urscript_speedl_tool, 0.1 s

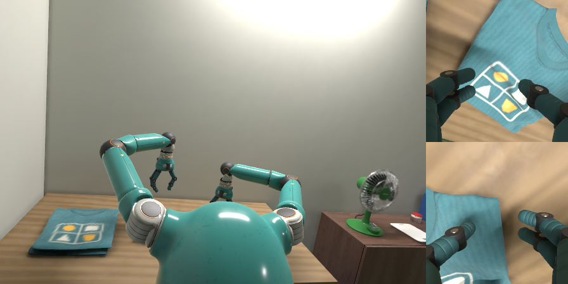R 123 591 1267, 0 100 0, 89 0 -45, 50, tips 0 -34 145, 12 33 146, -12 33 146. L -174 480 1228, 0 100 -2, 85 1 52, 50, tips 0 34 145, 12 -33 147, -12 -33 146. Base. Camera 669, 3 18 98, 99 -14 0

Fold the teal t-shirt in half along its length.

speedl(in_tool([-0.006, 0.006, 0.081, 0.00, 0.00, 0.00]), a=5) # right
rq_move(152) # right
set_thumb([0.000, 0.000, 0.000]) # right
set_index([0.000, 0.000, 0.000]) # right
set_middle([0.000, 0.000, 0.000]) # right
speedl(in_tool([0.000, 0.000, 0.000, 0.00, 0.00, 0.00]), a=5) # left
rq_move(154) # left
set_thumb([0.000, 0.000, 0.000]) # left
set_index([0.000, 0.000, 0.000]) # left
set_middle([0.000, 0.000, 0.000]) # left
set_base([0.000, 0.000, 0.00])
